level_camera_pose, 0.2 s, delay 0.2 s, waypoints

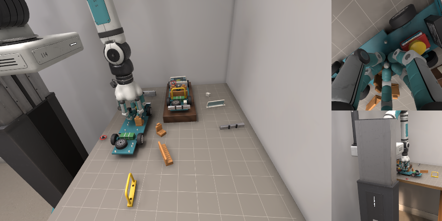R -169 350 524, 0 100 0, 100 0 -10, 18, tips 0 -18 147, 16 -5 147, 10 14 147, -10 13 147, -16 -5 147. Base. Camera 406, -6 55 84, 99 11 0
R458588381500600500600500490018t500500500i500500500m500500500r500500500l500500500 B500500500

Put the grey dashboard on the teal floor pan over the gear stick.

R458584382500600499599500489022i502499500m501501500r499502500l497500500
